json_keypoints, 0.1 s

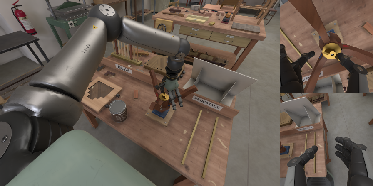R 503 -369 1125, 70 9 -71, -3 -99 -15, 48, tips 0 -33 145, 23 32 147, 0 32 147, -23 32 147. L 593 163 989, 1 1 -100, 49 87 1, 62, tips 0 41 145, 23 -103 129, 0 -40 146, -23 -102 129. Base. Head 33 48. Camera 121 42 1519, 56 37 -74, 55 -84 0
{"right": {"points": [419.1, -379.6, 1209.4, 504.3, -335.2, 1129.8, 502.6, -402.2, 1119.5], "thumb": [0.0, -33.2, 144.8], "index": [23.0, 32.4, 146.8], "middle": [0.0, 32.2, 146.6], "ring": [-23.0, 32.3, 146.7]}, "left": {"points": [592.5, 162.0, 1109.4, 613.5, 198.6, 989.8, 572.9, 126.9, 989.1], "thumb": [0.0, 40.5, 145.3], "index": [23.0, -102.9, 128.7], "middle": [0.0, -39.6, 146.1], "ring": [-23.0, -102.0, 129.3]}, "base": [0.0, 0.0, 0.000], "head": [0.578, 0.829]}

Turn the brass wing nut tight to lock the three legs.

{"right": {"points": [418.8, -379.6, 1209.4, 504.1, -334.9, 1130.0, 502.3, -402.5, 1119.6], "thumb": [0.0, -33.9, 145.6], "index": [23.0, 32.3, 146.9], "middle": [0.0, 32.1, 147.0], "ring": [-23.0, 32.1, 147.0]}, "left": {"points": [592.4, 160.8, 1109.0, 614.2, 198.1, 989.4, 572.5, 124.9, 988.6], "thumb": [0.0, 42.4, 145.3], "index": [23.0, -103.1, 129.4], "middle": [0.0, -39.2, 146.1], "ring": [-23.0, -102.1, 129.1]}, "base": [-0.1, -0.1, -0.001]}
